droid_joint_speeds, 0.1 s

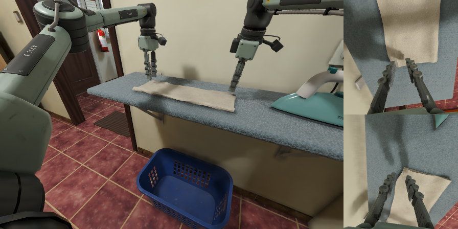R joints 117 -15 -121 31 -47 81 -57, 695 132 914, 20 13 -97, -97 -12 -22, 30. L joints 121 44 -124 42 -67 99 -88, 640 499 909, 0 0 -100, -99 -13 0, 30. Torso joints 207. Camera 143 50 1090, 71 47 -53, 55 -83 0

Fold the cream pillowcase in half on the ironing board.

[0.07, -0.03, 0.03, -0.09, -0.02, 0.05, -0.03, 0.74, 0.01, -0.12, 0.03, -0.24, 0.00, 0.13, -0.11, 0.74, -0.001]
